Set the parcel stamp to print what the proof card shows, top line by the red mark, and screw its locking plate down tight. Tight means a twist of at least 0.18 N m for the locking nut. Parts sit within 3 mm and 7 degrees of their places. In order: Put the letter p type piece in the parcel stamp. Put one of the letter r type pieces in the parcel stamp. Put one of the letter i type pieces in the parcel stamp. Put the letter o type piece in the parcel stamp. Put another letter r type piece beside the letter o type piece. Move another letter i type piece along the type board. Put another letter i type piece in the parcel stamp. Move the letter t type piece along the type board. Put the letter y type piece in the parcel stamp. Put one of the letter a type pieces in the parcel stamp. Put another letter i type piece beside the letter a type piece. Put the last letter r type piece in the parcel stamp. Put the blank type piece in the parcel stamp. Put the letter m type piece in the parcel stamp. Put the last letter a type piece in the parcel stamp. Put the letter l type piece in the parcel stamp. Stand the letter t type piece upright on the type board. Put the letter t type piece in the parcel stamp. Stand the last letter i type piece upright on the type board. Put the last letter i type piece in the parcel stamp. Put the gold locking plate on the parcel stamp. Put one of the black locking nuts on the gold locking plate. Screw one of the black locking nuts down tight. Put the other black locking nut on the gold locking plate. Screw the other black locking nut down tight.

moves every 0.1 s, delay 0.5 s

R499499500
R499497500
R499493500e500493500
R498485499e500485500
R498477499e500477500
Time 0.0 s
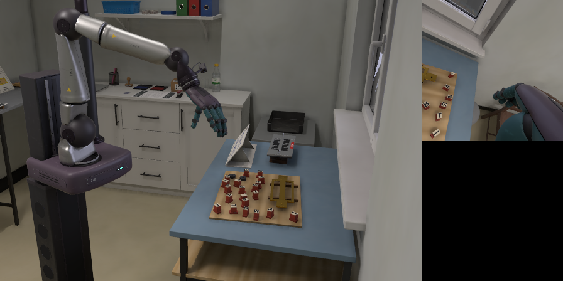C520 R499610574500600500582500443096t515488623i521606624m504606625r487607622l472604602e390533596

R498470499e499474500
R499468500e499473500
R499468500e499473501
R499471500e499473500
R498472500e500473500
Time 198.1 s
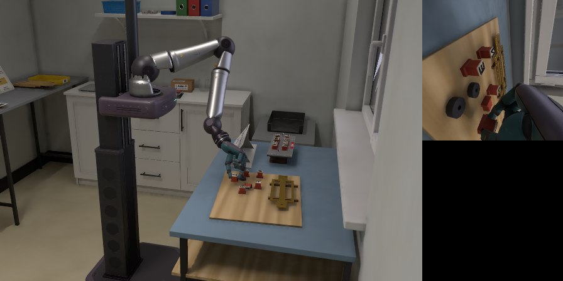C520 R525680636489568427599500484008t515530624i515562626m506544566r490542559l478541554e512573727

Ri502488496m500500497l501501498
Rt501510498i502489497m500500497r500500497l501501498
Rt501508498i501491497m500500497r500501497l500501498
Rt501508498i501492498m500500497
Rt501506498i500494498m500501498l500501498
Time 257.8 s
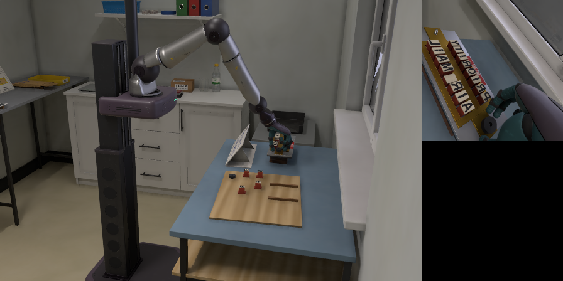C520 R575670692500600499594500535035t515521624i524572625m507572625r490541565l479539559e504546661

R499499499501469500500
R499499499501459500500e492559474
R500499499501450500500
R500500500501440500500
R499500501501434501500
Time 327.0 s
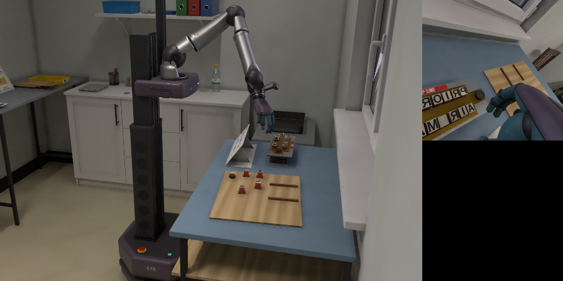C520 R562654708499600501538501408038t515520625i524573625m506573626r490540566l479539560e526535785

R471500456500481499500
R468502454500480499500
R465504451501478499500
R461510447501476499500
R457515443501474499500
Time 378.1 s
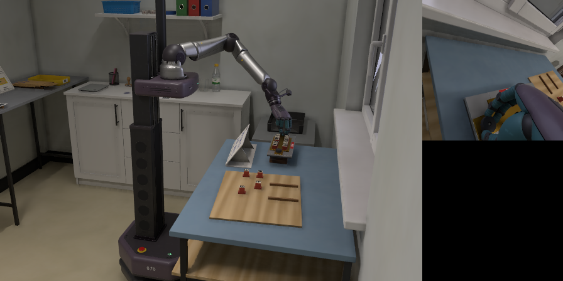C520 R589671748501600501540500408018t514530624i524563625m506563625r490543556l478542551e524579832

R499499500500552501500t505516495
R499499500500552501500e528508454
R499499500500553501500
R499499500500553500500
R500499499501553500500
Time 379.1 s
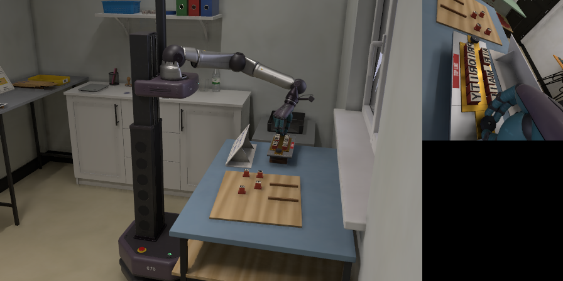C520 R589671748501600499421500439018t515531623i524564626m506563625r490543556l478542551e534597814

R499499499501503500500
hold
Rt501515495i498487496
Rt501511497i499491497m500495498
R499498500t500503499i500497499m500498499
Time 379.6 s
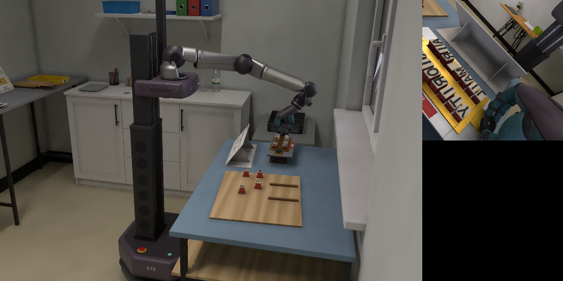C520 R589671748500600499400500496018t516530624i524564626m506563625r490543556l478542551e541596791

R499498500500496500500t500499500i500502500m500501500
R499498500500477500500t500497500i499504500m500503500
R498498500500457499500t500495500i499506500m500506500
R498498500500443499500t500492501i499507500m500509500r500500503l500499501e482504567
R498498500500438500500t500495501i500504500m501508500r500499504l501498505
R498498499499437500500i500501500m501503500r500498507
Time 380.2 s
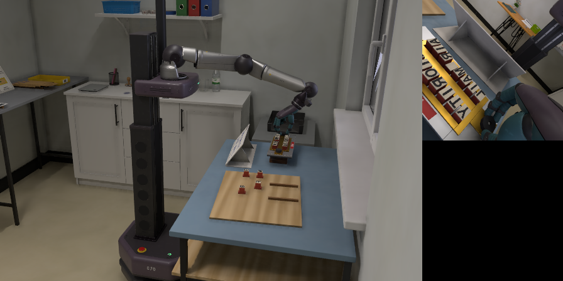C520 R589671748500600500400500495020t515529624i525565626m506564625r490543556l478542551e541596790

R498498498498437500500l501498504e467502564
R497498498498437500500r500500503l500499505
R497498499498438500500m500499500r500500502e470492547
R497499498498441500500r500500502
R497500498498445499500
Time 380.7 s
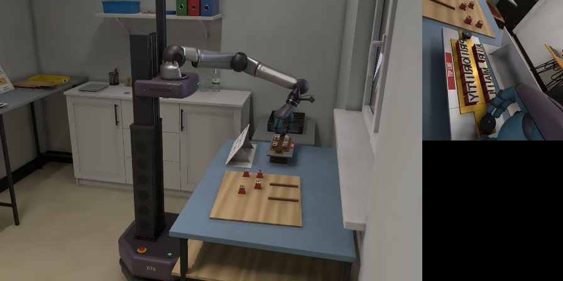C520 R589671749501600502430502428036t515522625i524572626m506573625r490542560l479540554e534597815

R498499498499451499500r500499501e497453505
R497499499499458499500r500499501
R500500499499467499500
R499500498499475500500m501504501
R498499498500481500500
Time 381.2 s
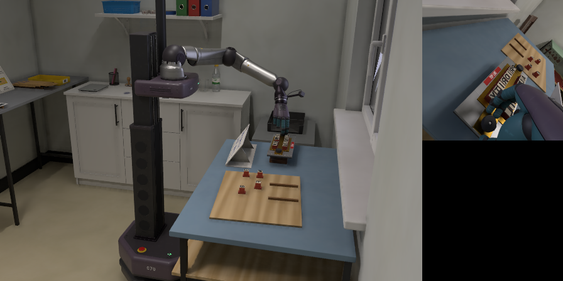C520 R589671748500600501504501400035t515522625i523572626m506571625r490541565l478539559e524593832

R498499499500484500500
R498499499500486500500
R497501499500488500500m499499500e512444426
R497500499500489500500e509444409
R500497500500488499500
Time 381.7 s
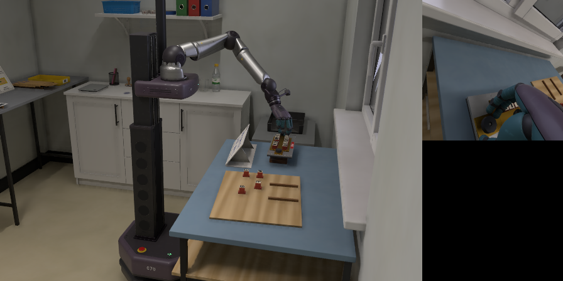C520 R589671748500600500555500416035t515522625i523572626m507571625r490540566l478539559e525571828

R501496500500487499500
R501496501501486499500
R500498501501486500500
R500499500501486500500
R499500500501484500500
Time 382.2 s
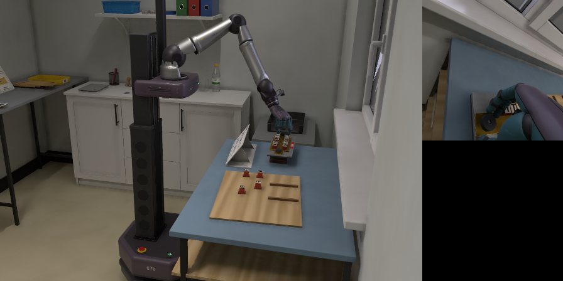C520 R588671747499600500571500430035t515522625i523572626m506572626r490540566l478539559e531544794

R499500499501481500500
R499499499500477499500
R499499499500473499500
R499499499501470499500
R499499499501467500500
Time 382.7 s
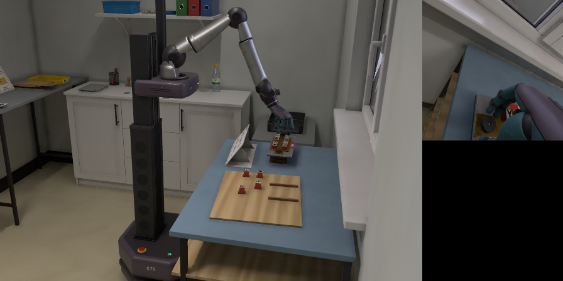C520 R589671748500600500583500444035t515522625i523572626m506572626r490540566l478539559e529539776

R499499499501466500500
R499499499501465500500
R499499499501465499500
R499499499501465499500
R499499499500464499500
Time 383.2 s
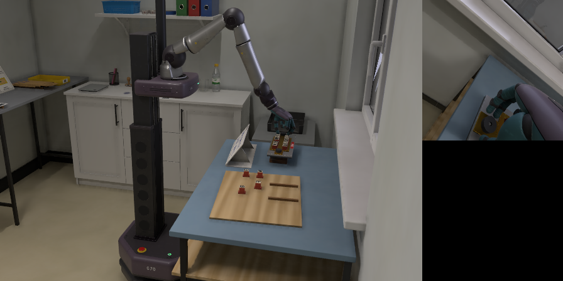C520 R589671748500600500599500483035t515522625i523572626m506572626r490540566l478539559e522540746

R499500499500462500500
R499500499500458500500e476553458
R499500498501453500500
R499499499501446500500
R499500499501438500500
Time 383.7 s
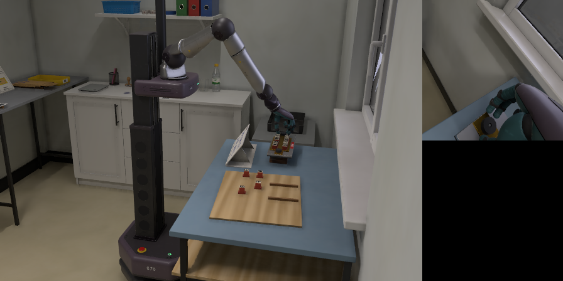C520 R589670748500600500596500529035t515522625i523572626m506572626r490540566l478539559e512548724

R499500501501433500500
R499500502501430501500
R499500502500429501500
R499500503500428501500
R499499503500428501500
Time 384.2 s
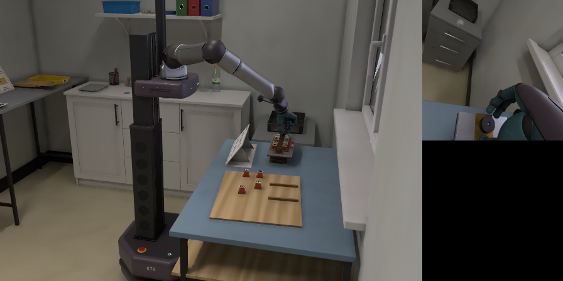C520 R589670747500600499556500583035t515522625i523572626m506572626r490540566l478539559e503569707

R498499504499428501500
R499498504499441501500
R499498504499463502500
R499498502
hold
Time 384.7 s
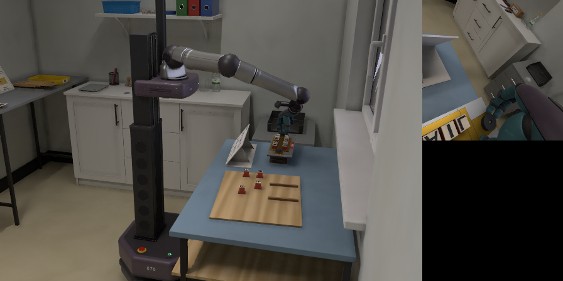C520 R589671747502600500457501590035t515522625i523572626m506572626r490540566l478539559e520585720

hold
hold
hold
hold
Rt500513500i500487500m500487500
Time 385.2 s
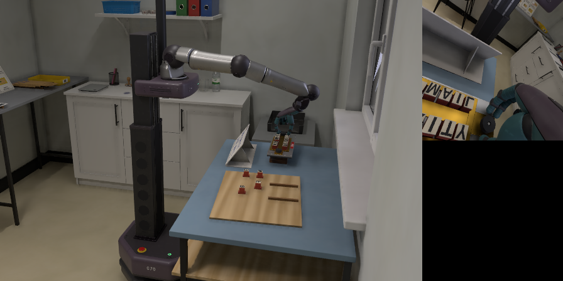C520 R589670748500600500412500547035t515522625i523572626m506572626r490540566l478539559e533589739

R499500500
Rt500504499i500495499m500497499
Rt500507497i499497498m500498497r500500499l501500499
Rt501514495i499494497m500495496r500500497l501501498
Rt501519494i499491497m500491496l501501497
Rm500491497r500500497
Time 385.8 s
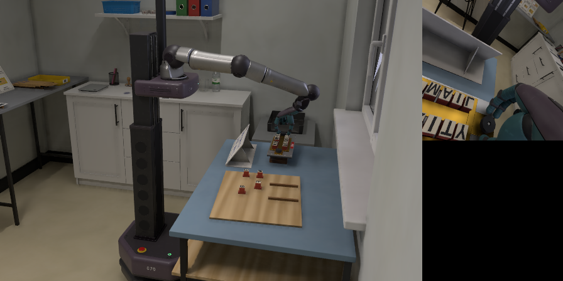C520 R589670748500600500412500547030t515524625i524570626m506570626r490540566l478539559e533589739

R498499500t501517495i498491497r500500497l500500498
R498500500500511499500r500500497l500500498
R498500500500531499500r500500497l500500498
R499500500500549499500e474495458
R499499500501559500500i499492498r500501497l500501498
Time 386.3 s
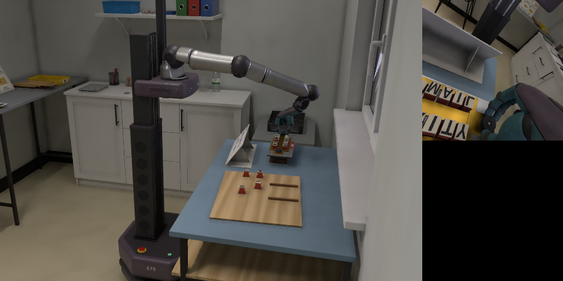C520 R589671748500600500412500547019t516530624i524564625m506565625r490540563l479540557e533590739

R499499500501562500500
R499499500501564500500
R499499500501566500500t503517495r500501498l500501498e450479451
R498499500501568499500
R498499500501566499500
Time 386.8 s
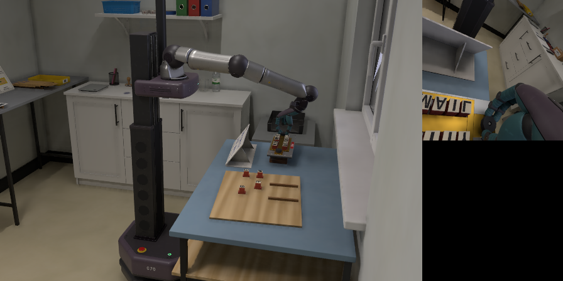C520 R589671748500600499435501576019t514530624i524564625m506564625r490540559l479540554e526587727

R498499501501562499500t503517495m500493498r499502499
R499499501501555499500
R499499501501547499500
R499499501500540499500
R499499501500535499500t505518495
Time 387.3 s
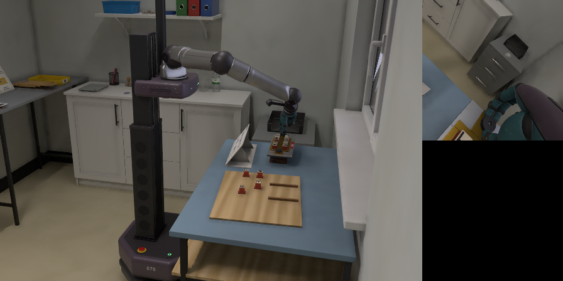C520 R589671747499600499525501597018t514530624i524564625m506564625r490542556l478541551e507577708

R499499501499532500500
R499500501499529500500
R500500501499528500500
R500500501499527500500
R500499501499526500500
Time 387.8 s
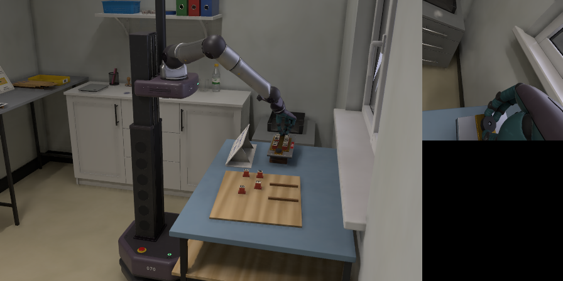C520 R589671747500600501581500559018t514530624i524563625m506564625r490543556l478542551e504562710

R500499501499526500500
R500499501499527500500
R500499501499527500500
R500499501499527500500
R500500501499526500500t505517494i498490497m499492496
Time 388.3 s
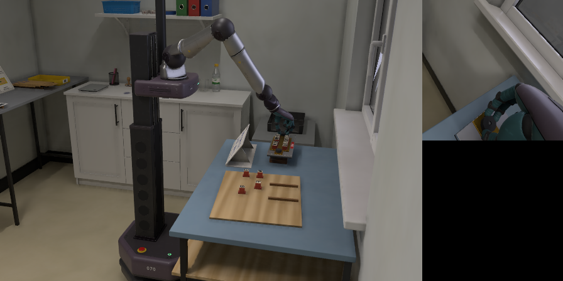C520 R588671747500600501599500514018t515531624i524564625m506564625r490543556l478542551e515545730

R500499501499524500500
R500499501499522500500
R501499501499520500500
R501499501500517500500
R501499501500515500500t502517494m500494498
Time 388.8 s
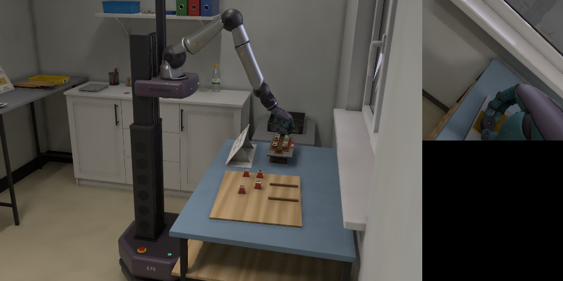C520 R588671748500600501597500474018t516531624i525564625m506564625r490543556l478542551e525539754

R500499501500513500500
R500500501499512501500
R500500500499511501500
R499500500500511501500
R499500500500512500500
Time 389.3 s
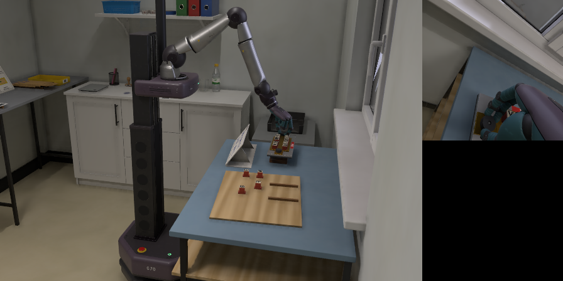C520 R588671748500600500585500448018t517531624i524564625m505563624r490543556l478542551e529539772

R499500500500512500500
R500500500500511500500e495545573
R500499500500511500500
R500499500500512499500
R500499500499513499500
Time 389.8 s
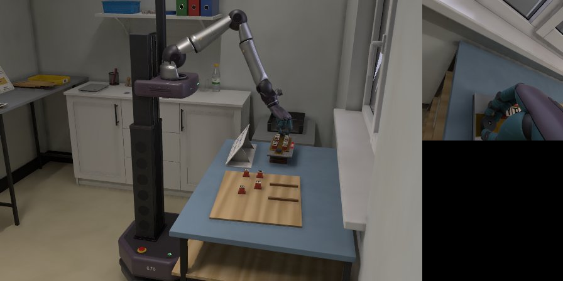C520 R588671748500600500573501432018t516531624i524564625m505564625r490543556l478542551e530545796

R500499500499514500500
R500499500500517500500
R500499500500521500500
R500499500500528500500
R500499500500535500500
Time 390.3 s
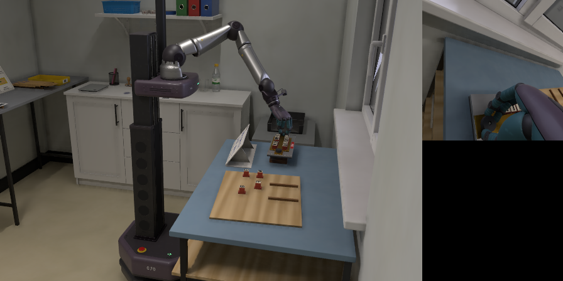C520 R589671748500600501560501420018t515531624i524564625m505564625r490543556l478542551e527564822

R499499499499533501500
hold
R498499499499510501500
R498499499500503500500e500507499
Rt506516495i497490497m501491497e500503500
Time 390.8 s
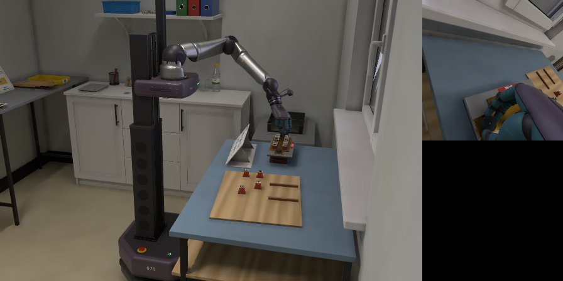C520 R589671748501600501533501406018t514531624i524564625m505564625r490543556l478542551e523585834

hold
hold
hold
R499499499501515500500t505520493i498488496m499490496
R499499499501529500500t506529488i498483494m499486494
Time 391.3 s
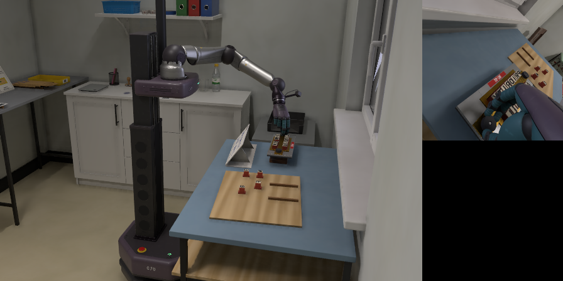C520 R589671748500600500509500400018t514531623i524564625m505565625r490543556l478542551e522591834

R500499499500541500500t506530487i497482493m499485493
R499499499500545500500e520516469
R499499499500546500500
R499499499500546501500m500485493
R498499499500542501500
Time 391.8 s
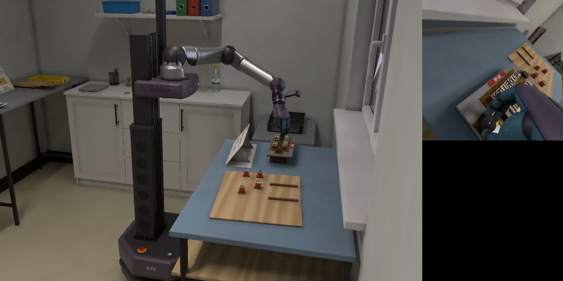C520 R589671748500600500506500400018t515531624i524564625m506565625r490543556l478542551e523592834

R498499499500538500500
R498499500501534500500
R498499500501533500500t510530487e514500461
R497499500501533500500
R497499501501533500500
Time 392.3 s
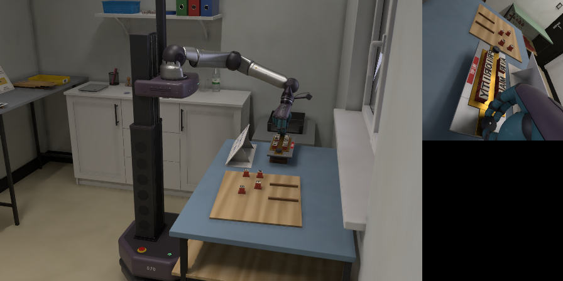C520 R589671748500600500441500420017t513532623i523564625m505565625r490543556l478542551e532597818

R498499501501533500500t513530487m500484493
R498499501501532500500
R498499501501523499500t516530487m499484493
R499499499501510499500
R499499498501493499500i497481493m499488494
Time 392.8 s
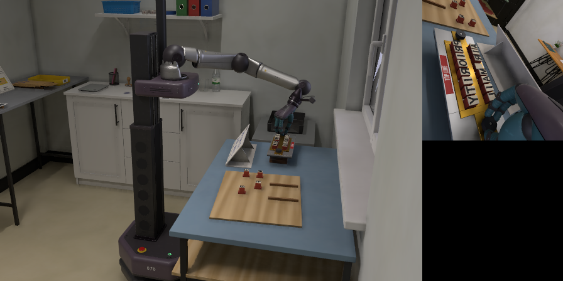C520 R590671748500600499409500458017t510532623i524563625m506565625r490543556l478542551e538597802

R499499498501481500500e495504519
R499499498500481500500t516530486m500489495
hold
hold
hold
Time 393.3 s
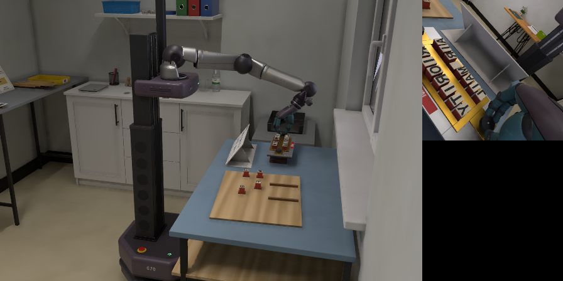C520 R589671748500600500401500488015t510532623i524564625m506561624r490543556l478542551e540596793

hold
R500498496t509523491i498484495m499493497
R500498496500498499500t503508498i499494499m500498499
R499498497500488499500t500499500i500501500m500501500
R499498497500479499500t500497500i500503500m501503500
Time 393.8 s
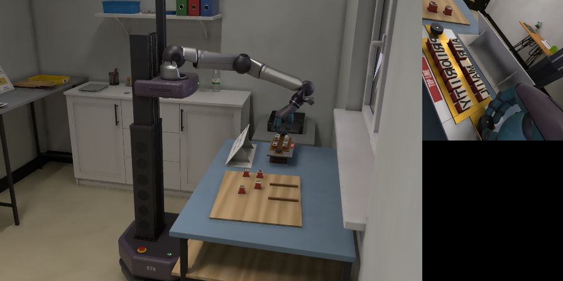C520 R589671749499600500405499470016t515532623i524566625m506561624r490543556l478542551e539597799

R499498497499480499500t501495500i500505500m500505500
Rt501491500i500508499m501510500r500498504l500499501
Ri500504500m500510501r500499503l501498505
Ri500501500m500506501r500498507l500499504
Rt500499501m500501501r500500504l500499503
Rr500499503l500500502
Ri500499500r500500502
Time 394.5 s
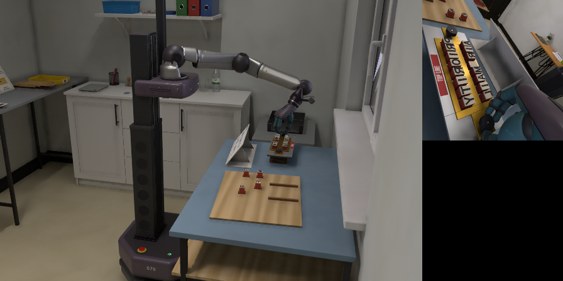C520 R589670748500600500412500453025t514528624i524570626m506566624r490543556l478542551e537597806

Rr500500502l501500502
Rr500500502
Rr500500502l501500502
R498500500
Rr500499501
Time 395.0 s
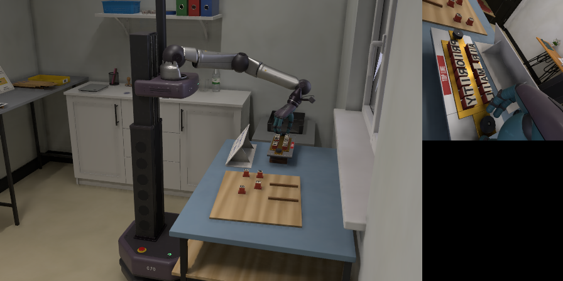C520 R589670748500600500413500451036t515522625i524572625m506572625r490541562l478540556e537597806

Rr500499501l500500501
hold
R499499499
Rt500513500i500488500m500488500
R499500499
Rt500509500i500491500m500491500
Rt501508497i499496498m500499498r500500499
Rt503520492i498491496m499494496r500500497l500500498
Rt504528488i497487495m499490494l501500497
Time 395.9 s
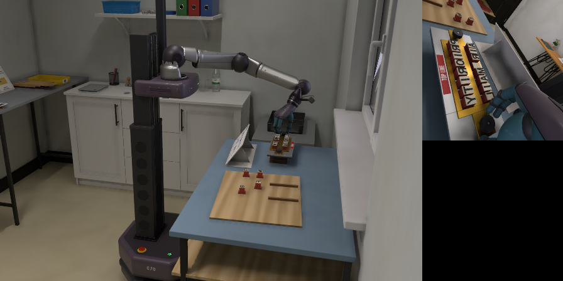C520 R589671748500600500413500451035t515522625i524572625m506572625r490540566l479539559e537597806

Rt504528488i497485494m499488494r500500497
Rt504529488i497482494m500487494r500500497l501501498
Rm500487495r500500497l501500498
R498499499t503522492i499486496m500491497r500500497l500500498
R498499499501505500500t503520493i499487496m500492497r500500497l500500498
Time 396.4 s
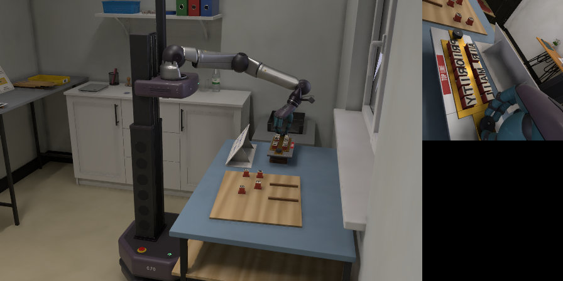C520 R589671748500600500413500451019t515531624i524565626m506564625r490540564l478540558e537597806

R499499499501513500500t503521493l500500498
R499500499500521500500r500501497l500501498
R499499499500525500500
R499499499500526500500t505523492m499490496l500501498
R498499499501526500500t507526490i497487496m499488495r500501499
